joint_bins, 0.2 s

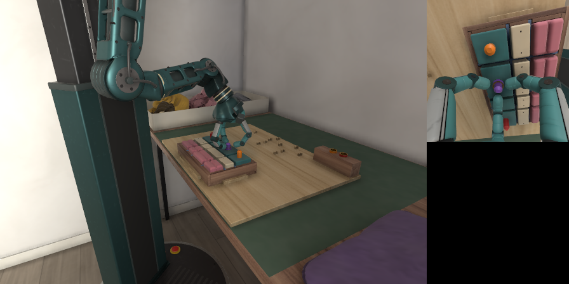R joints -74 -22 117 -35 -75 -117, 195 181 69, 0 0 -100, -97 -25 0, 30, tips 0 -24 136, 20 11 136, -20 12 137. Torso joints 765. Base. Camera 488 -470 374, -44 82 -37, 89 46 -2

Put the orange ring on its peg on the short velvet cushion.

137 133 142 133 118 110 52 128 128 128 128 128 128 128 128 128 128 128 128 128
